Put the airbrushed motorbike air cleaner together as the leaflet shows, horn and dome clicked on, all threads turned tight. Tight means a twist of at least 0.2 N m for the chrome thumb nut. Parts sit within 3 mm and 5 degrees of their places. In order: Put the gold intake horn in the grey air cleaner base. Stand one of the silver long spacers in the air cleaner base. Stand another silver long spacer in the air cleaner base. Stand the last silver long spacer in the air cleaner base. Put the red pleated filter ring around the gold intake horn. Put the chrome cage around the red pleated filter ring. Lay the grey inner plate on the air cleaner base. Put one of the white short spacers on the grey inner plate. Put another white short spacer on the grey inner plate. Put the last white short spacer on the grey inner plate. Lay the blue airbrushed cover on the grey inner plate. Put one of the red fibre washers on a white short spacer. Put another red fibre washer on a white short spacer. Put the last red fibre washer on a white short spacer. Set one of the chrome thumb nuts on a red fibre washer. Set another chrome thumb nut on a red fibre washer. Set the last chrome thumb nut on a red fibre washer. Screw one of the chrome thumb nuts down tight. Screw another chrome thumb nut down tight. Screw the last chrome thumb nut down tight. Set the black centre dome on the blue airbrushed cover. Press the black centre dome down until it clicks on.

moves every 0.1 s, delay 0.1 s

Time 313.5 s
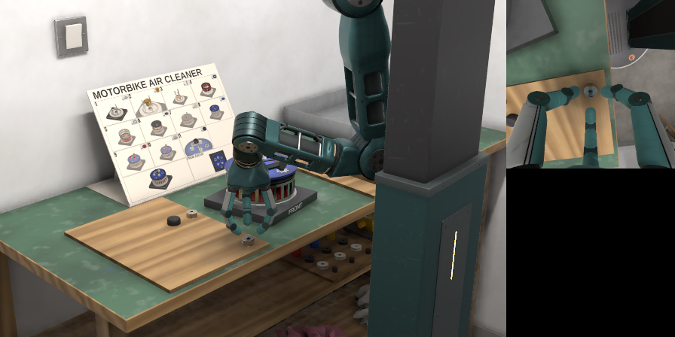C520 R497669616501600500509500400038t500472652i523514653m477513652e561627612

R500509500500500501500
R500515500
R500517500
R500514500
R500508500
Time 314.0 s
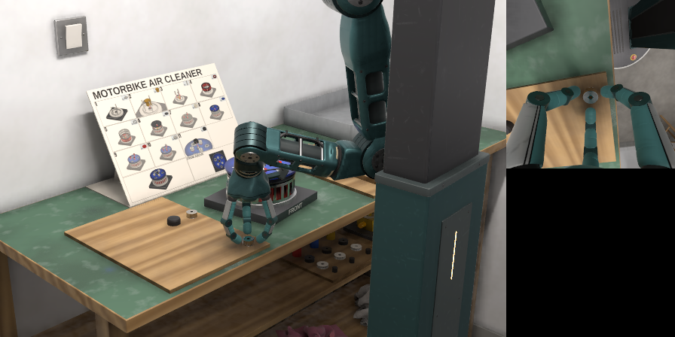C520 R497675616500600500509500400038t500472652i523514653m477513652e562627612

R500503500
R500501500
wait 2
Rt500505500i496497500m504498500
hold
Rt500505500i495497500m504498500
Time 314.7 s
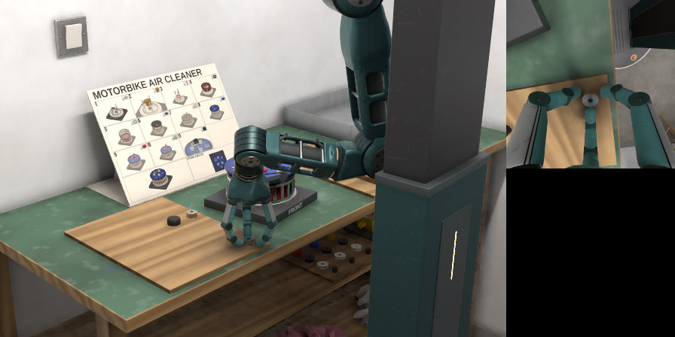C520 R497676616500600500509500400034t500475652i522513653m478513652e563627612

Rt500505500i495497500m504498500
Rt500505500i495497500m504498500
Rt500505500i495497500m504498500
Rt500505500i495497500m504497500
Rt500502499i497498499m503498499
Rt500504497i493496496m507496496
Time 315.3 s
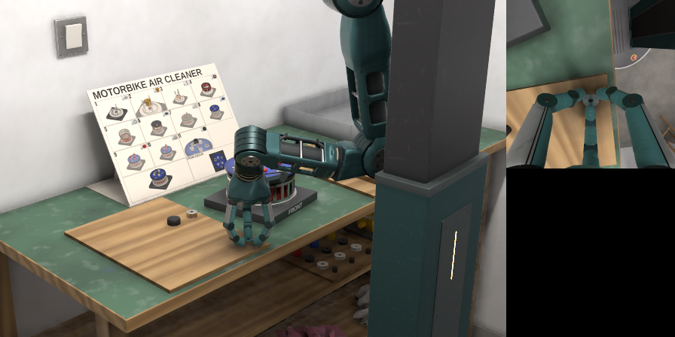C520 R497676616500600500509500400021t500482653i516509653m483510653e563627612

Rt500506497i491495495m509495495
R500499500t500506497
R500497500
R499491504
R498483510500499500500
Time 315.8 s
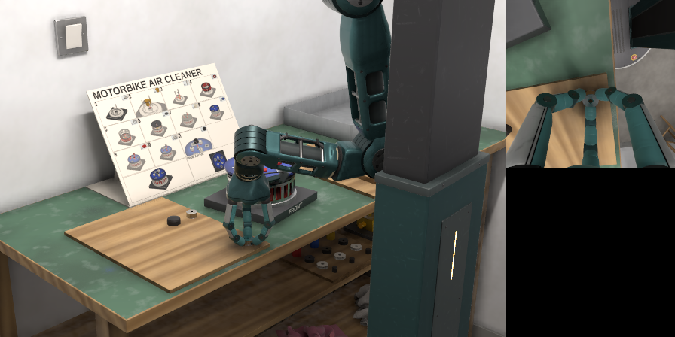C520 R497676616500600500509500400020t500482652i515509652m484510652e563627612

R498474519
R497468528500499500500
R498464536501499500500
R500463541501498500500
R504464544
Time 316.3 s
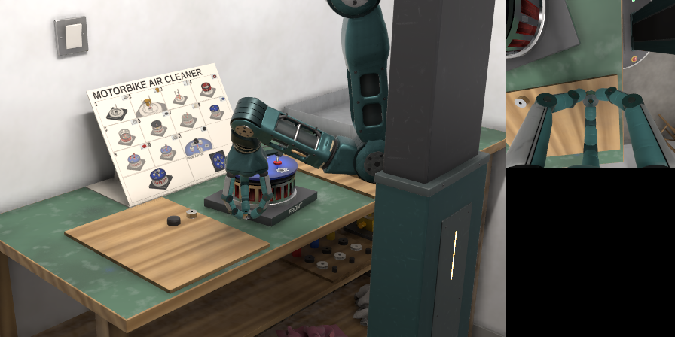C520 R496664625500600499510499400020t500482652i515509652m484510652e560628608

R507466546500498500500
R511470547
R515475548501498499500
R519481549501498499500
R522488550
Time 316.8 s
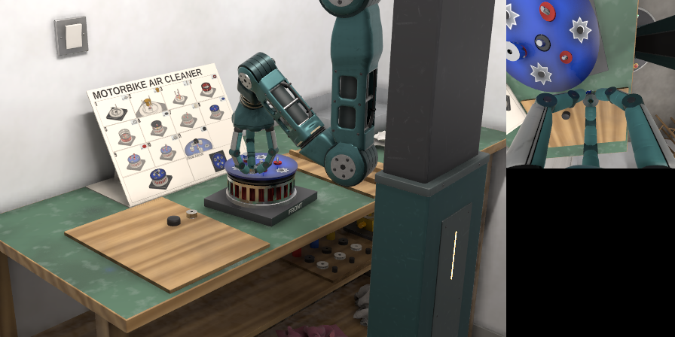C520 R500646650500600499513499401020t500482652i515509652m484509652e548629607

R523494548501499500500
R522499542501498500500
R518502533
R513503523
R508501513
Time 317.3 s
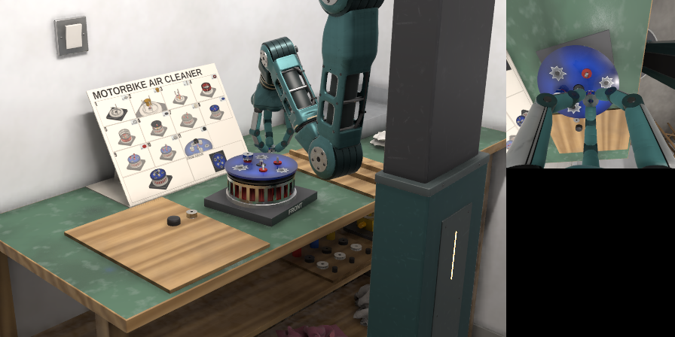C520 R511643673499600499516499401020t500482652i515509652m484509652e542629614

hold
hold
hold
hold
hold
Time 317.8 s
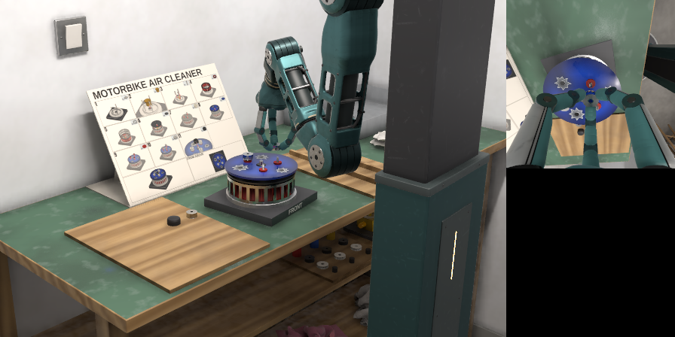C520 R513643676500600500516500401020t500482652i515509652m484509652e541629615

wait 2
R501502501
R502504502
R503507502
R503509503
R503510502
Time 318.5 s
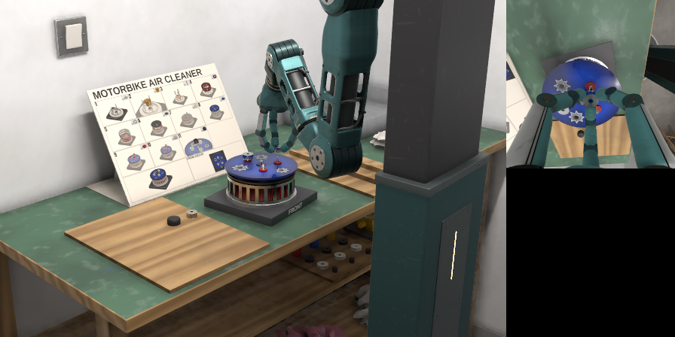C520 R514646677500600500516500401020t500482652i515509652m484509652e542629615

R502509501
R501510500
R500509500
R500508500
R500506500500502500500
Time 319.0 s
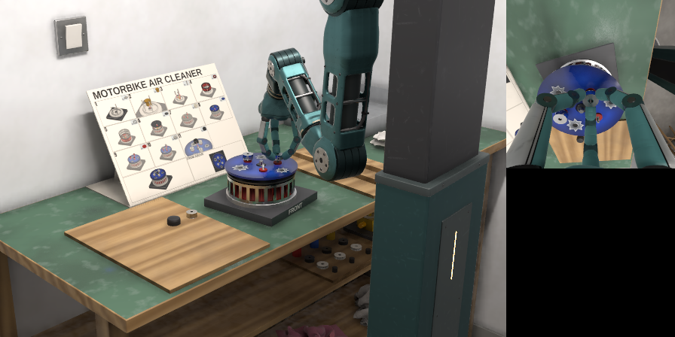C520 R514650678500600500516500401020t500482652i515509652m484509652e544629612

R500503500500513500500
R500501500500526500500
R500501500500533500500
R500500500500535499500t500504499i493496497m507495497
R499500500500535499500t500505498i492496496m508495496
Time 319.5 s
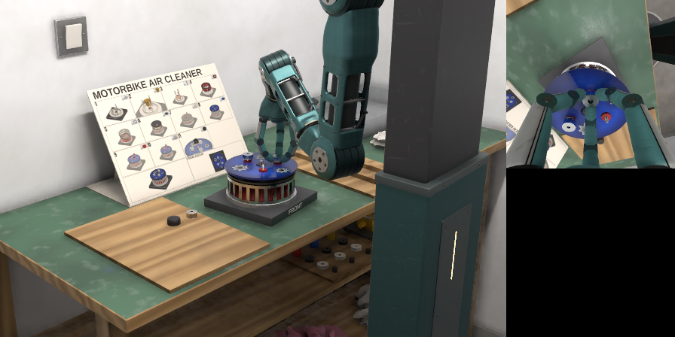C520 R515651677499600500480500402019t500482652i515509652m484510652e543629613

R499501500500532500500m508495496
R500500501500521500500m508495496
R500500501
hold
hold
